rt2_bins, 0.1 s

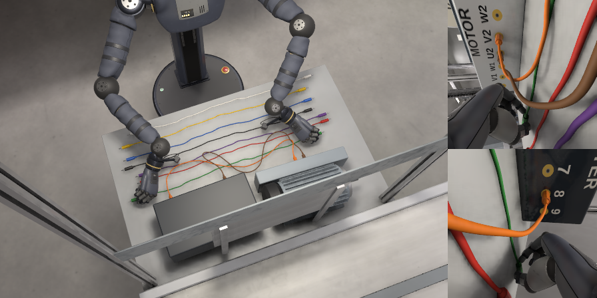R 706 -428 11, 6 -77 -64, 99 0 10, 7, tips 12 32 124, 16 63 125, 6 44 74, -10 40 66, -21 39 59. L 690 312 11, 7 77 -64, -99 0 -11, 7, tips 12 -31 124, 15 -63 125, 7 -43 74, -10 -40 66, -21 -39 59. Base. Camera 1278 -254 1688, -36 11 -93, 33 94 -2

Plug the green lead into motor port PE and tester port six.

0 128 128 128 128 128 128 248 128 130 128 128 126 128 128 128 128 128 128 128 128 128 128 128 128 128 128 128 128 246 128 126 128 128 130 128 128 128 128 128 128 128 128 128 128 128 128 128
